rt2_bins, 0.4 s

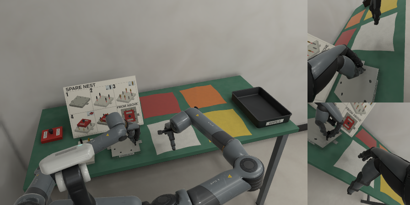R 571 -266 921, 0 0 -100, 99 17 0, 96, tips 17 -13 122, 29 106 123, 6 107 125, -18 107 121. L 627 -77 882, 0 0 -100, -84 54 0, 2, tips 17 -36 123, 24 -54 124, 6 -55 124, -14 -43 56. Base. Camera -315 -205 1778, 82 1 -58, -3 -100 -6

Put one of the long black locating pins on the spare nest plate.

0 128 128 128 128 128 128 0 128 128 128 128 128 128 128 128 128 128 128 128 128 128 124 128 128 128 254 128 128 128 128 128 128 128 128 128 128 128 128 128 128 128
